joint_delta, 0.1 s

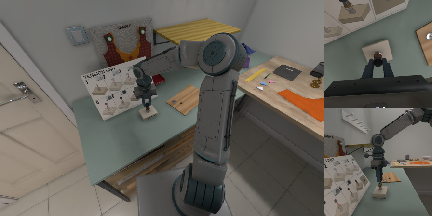R joints 27 36 57 105 -35 59 -142, 527 125 97, 0 -1 -100, 11 -99 1, 23. Torso joints 491. Base. Camera 1 136 640, 65 -12 -75, -19 -98 0

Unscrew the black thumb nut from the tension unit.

R532525550503464516342497 T501 B500500500
